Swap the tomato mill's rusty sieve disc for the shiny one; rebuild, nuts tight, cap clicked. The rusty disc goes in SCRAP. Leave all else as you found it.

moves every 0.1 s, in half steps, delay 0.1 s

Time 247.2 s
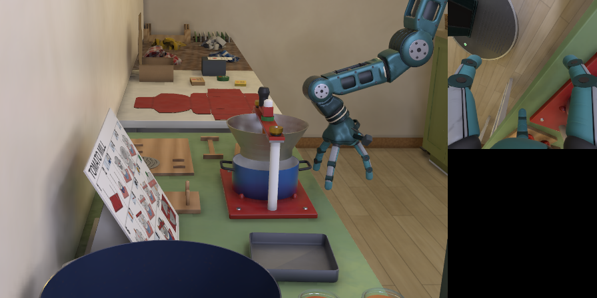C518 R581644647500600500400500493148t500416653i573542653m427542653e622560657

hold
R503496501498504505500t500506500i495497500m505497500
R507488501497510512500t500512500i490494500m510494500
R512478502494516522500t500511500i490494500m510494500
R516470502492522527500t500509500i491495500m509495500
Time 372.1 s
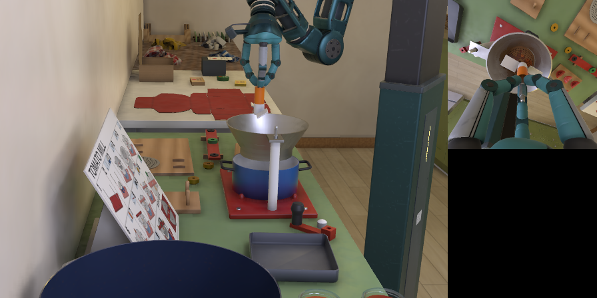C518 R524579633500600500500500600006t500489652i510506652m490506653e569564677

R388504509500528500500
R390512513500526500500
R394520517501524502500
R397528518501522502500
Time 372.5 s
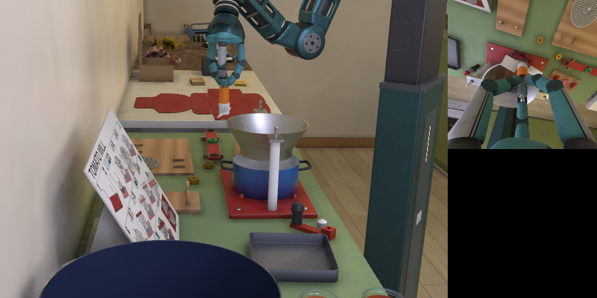C518 R501580635501600500519500598006t500489652i510506652m490506653e556560674

R402538520499522503500
R405546521499520503500
R411558521501518502500
R418568522501516502500
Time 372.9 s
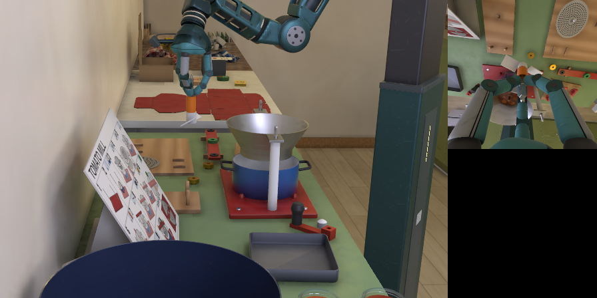C518 R481588640501600500534500594006t500489652i510506652m490506653e546555674

R429580522499514503500
R439590520499512503500
R452598516499510503500
R465602511
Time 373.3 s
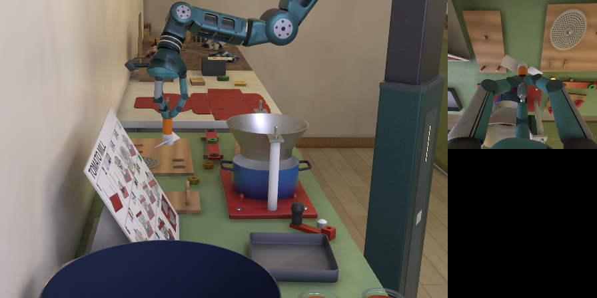C518 R466605644501600500543499590006t500489652i510506652m490506653e538551675

R479602507501504502500
R488596503
R494576502499502503500
R498554501
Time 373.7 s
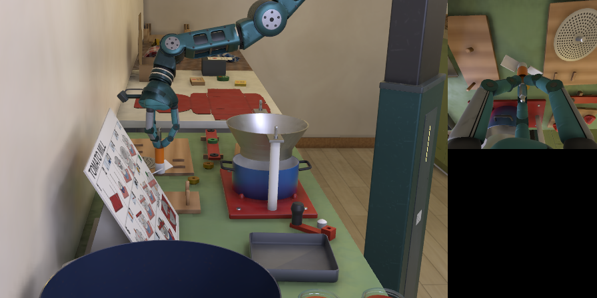C518 R462625646501600500545499589006t500489652i510506652m490506653e531545675

R500534500
R502520499501500502500
R502510499
hold
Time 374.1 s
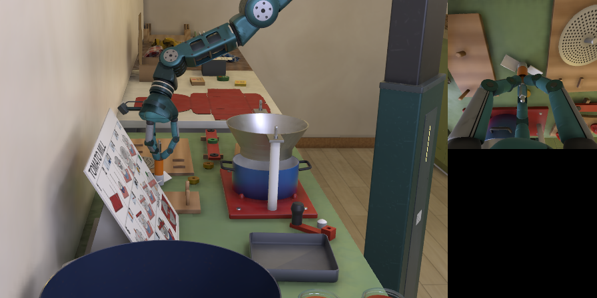C518 R462632646500600500546500589006t500489652i510506652m490506653e525539673

hold
Rt500510495i488493493m513492492
Rt500503499i496497498m505497498
Rt500499500i501500500m499500500
Rt500499500i501501500m499501500
Rt500498500i501501500m499501500
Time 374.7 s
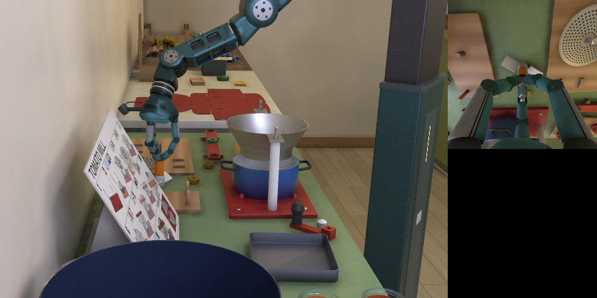C518 R462632646500600500546500589009t500488653i511507653m489507653e525539673

Rt500498500i502501500m498501500
Rt500494499i505503499m495503499
Rt500493499i507504499m493504499
Rt500494500i505503500
Rm497502500
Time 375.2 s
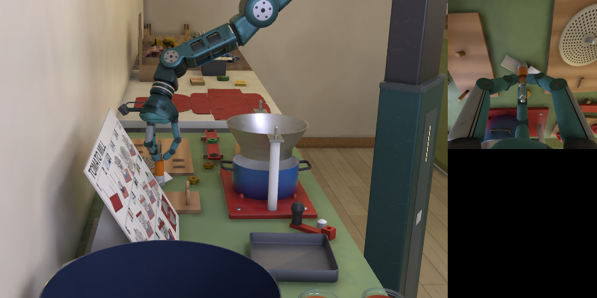C518 R462632646500600500546500589019t500482652i516509652m485509652e525539673

hold
R498498501
R498492501
R500472500
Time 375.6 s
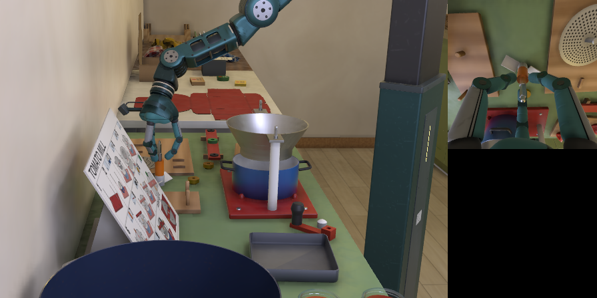C518 R462632646500600500546500589026t500479652i518511652m482511652e525539673

R502454499
R503440501
R504434500
R517428495500498500500
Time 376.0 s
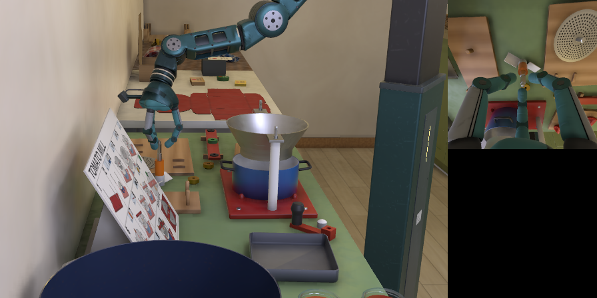C518 R462622646500600500546500589026t500479652i518511652m482511652e532546675

R534426488500494500500
R559432481500490500500
R578442475499488498500
R591456474499486498500
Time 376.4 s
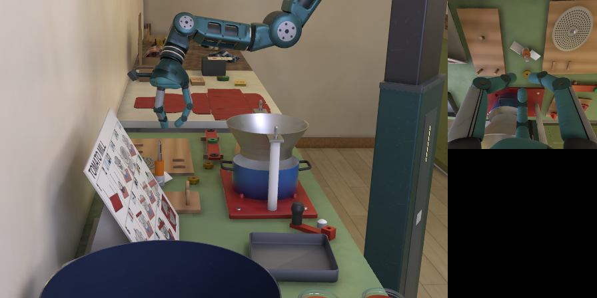C518 R471608643499600500542500591026t500479652i518511652m482511652e541552675

R596464474500484500500
R598472475502482499500
R601476476501482497500
R602482480499482498500
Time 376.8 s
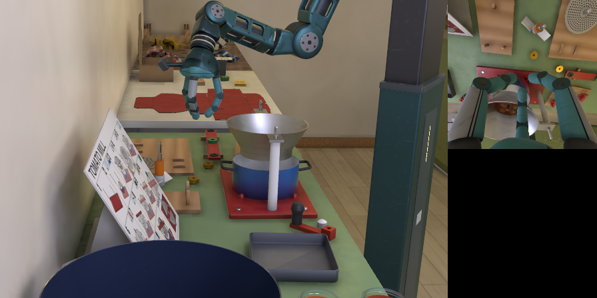C518 R491600638499600500531500595026t500479652i518511652m482511652e555559676

R602484484499480498500
R604488488499480498500
R603490491499478498500
R602496493499478498500
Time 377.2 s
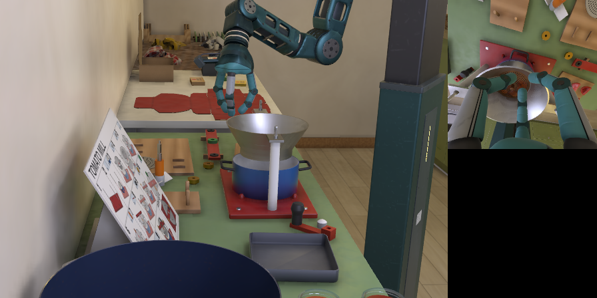C518 R512597635500600500518500598026t500479652i518511652m482511652e569564679

R594502496502478499500
R573516497502482499500
R545526498499488498500
R520520500
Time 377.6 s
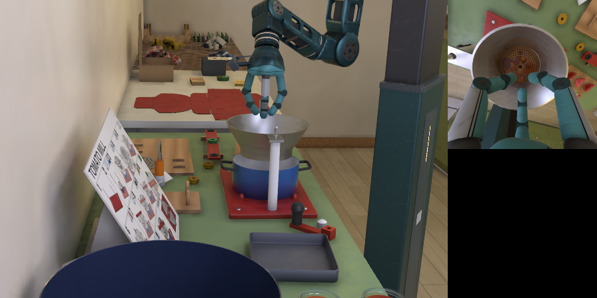C518 R530599634499600501503500600026t500479652i518511652m482511652e581565684

hold
R498502501500500500500
hold
R500504500
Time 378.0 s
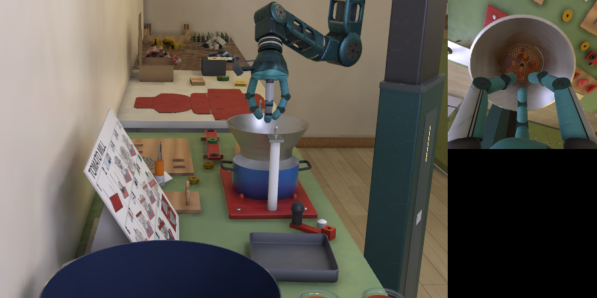C518 R531601634500600500502500600026t500479652i518511652m482511652e583566685

R501522497
R501542497
R501556497
R499560498
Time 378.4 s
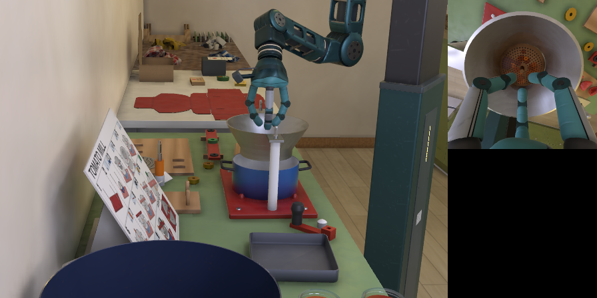C518 R531607633500600500502500600026t500479652i518511652m482511652e584566686

R500556500
R500546500
R500532500
R500522500
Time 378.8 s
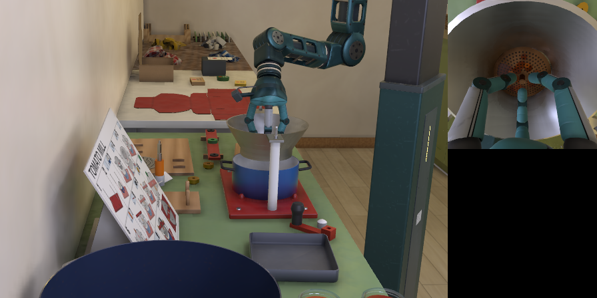C518 R531617633500600500502500600026t500479652i518511652m482511652e586566687

R500512500
hold
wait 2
Rt500505500i496498500m504498500
hold
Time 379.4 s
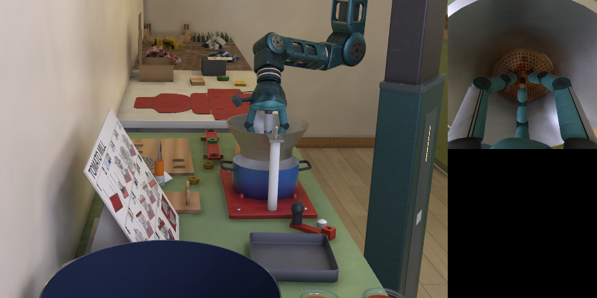C518 R531620633500600500502500600026t500479652i518511652m482511652e586566687

Rt500505500i496498500m504498500
Rt500505500i496497500m504498500
Rt500505500i496498500m504498500
Rt500505500i496497500m504498500
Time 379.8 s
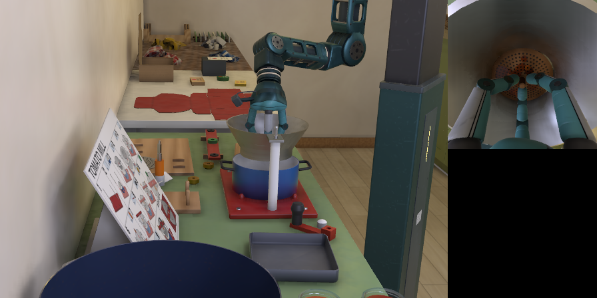C518 R531620633500600500502500600016t500485652i514508652m486508652e586566687

Rt500505500i495497500m504498500
Rt500499500m501500500
Rt500503499i498499499m503498499
Rt500506497i494497496m507496496
Rt500508496i494496495m508495495
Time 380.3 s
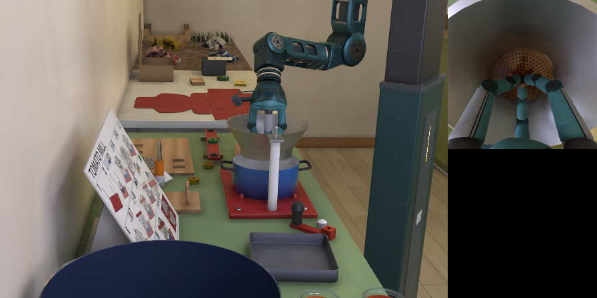C518 R531619633500600500502500600009t500488653i511506653m488507653e586566687

Rt500506497
Rm507496496
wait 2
R500474500t500509496i490494495m511494494
R500448500t500510495i488493494m512492493
R500430500i488493493m513492492
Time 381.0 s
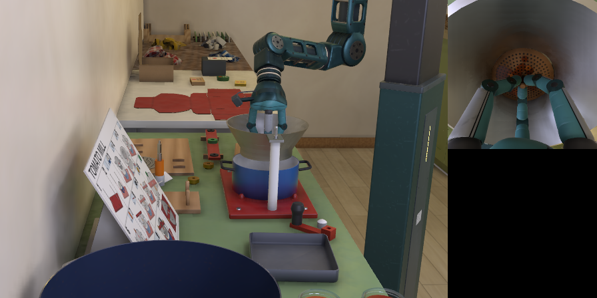C518 R531618633500600500502500600008t500489653i510506652m489507652e586566687

R500426500t500511494i487493492m514492492
R500426500t500512493i486492491m516491490
R500428496t500513493i485491491m516490490
R502430475500496500500
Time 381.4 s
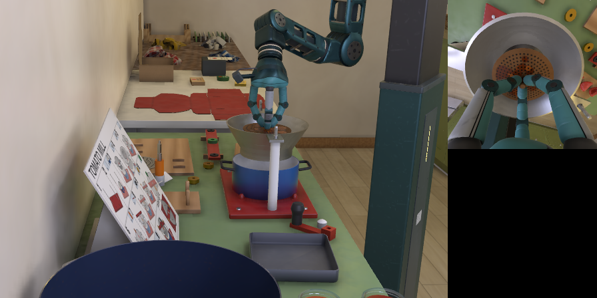C518 R531603633500600500502500600007t500490652i510506652m489506652e584566686

R503434451500490500500m516490490
R506444423502486499500m516490490
R508456403502484499500
R512466390499482498500
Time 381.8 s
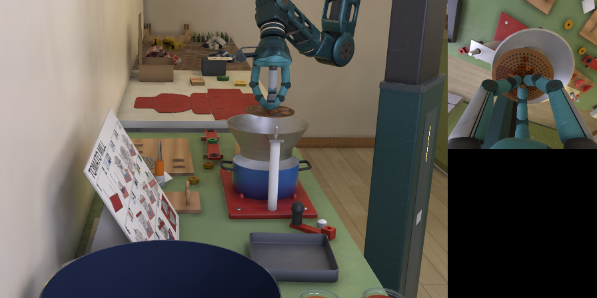C518 R532590624500600500497500600006t500490652i510506652m489506652e576565678

R511470389499482498500
R511472389498484501500
R511474389498488501500
R511478389498488501500
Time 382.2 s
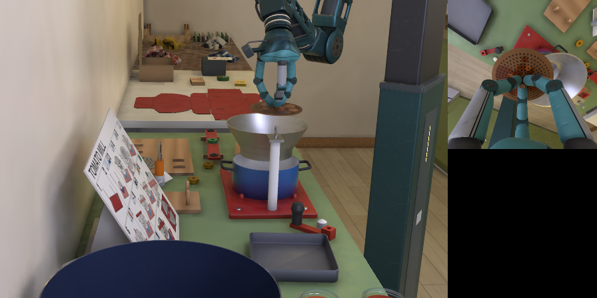C518 R534584601500600501484499599006t500490652i510506652m489506652e566560663

R511480389497490499500
R509482389497492499500
R511484389498492501500
R510484387498494501500
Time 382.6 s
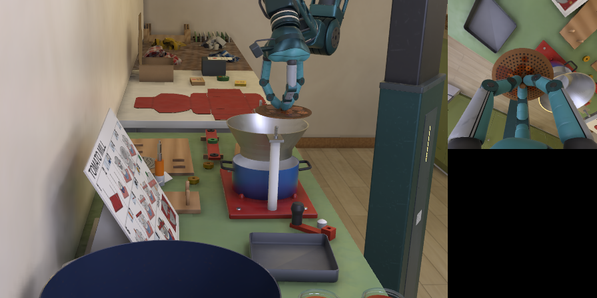C518 R536580575500600500477500597006t500490652i510506652m489506652e561549642

R511488389498496501500
R508490388498496501500
R509494389
R507500401
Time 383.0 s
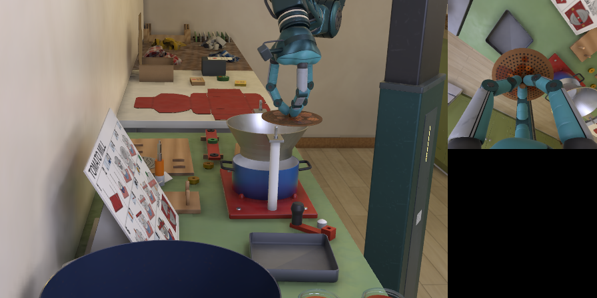C518 R538578555500600501473499596006t500490652i510506652m489506652e559538629

R506508423
R501508458
hold
hold
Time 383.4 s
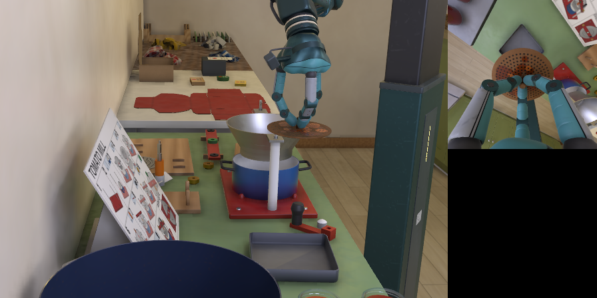C518 R539579538500600501473499596006t500490652i510506652m489506652e558522617

hold
hold
hold
R500502500
